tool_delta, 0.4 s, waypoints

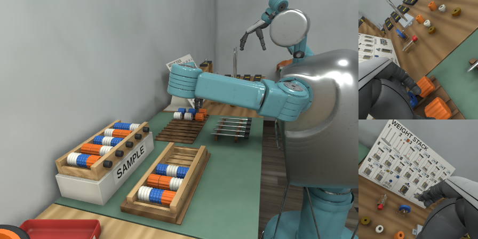R 371 130 1247, 0 100 0, -80 0 60, 96, tips 15 -12 123, 21 106 124, 4 106 125. L 70 368 1050, 0 100 0, -34 0 -94, 28, tips 15 -17 124, 15 -77 126, 6 -43 74. Base. Camera 447, -3 37 93, 100 7 0

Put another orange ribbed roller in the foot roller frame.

R500500501 L500502538500500500500t499500500i500500500m500500499 B500500500
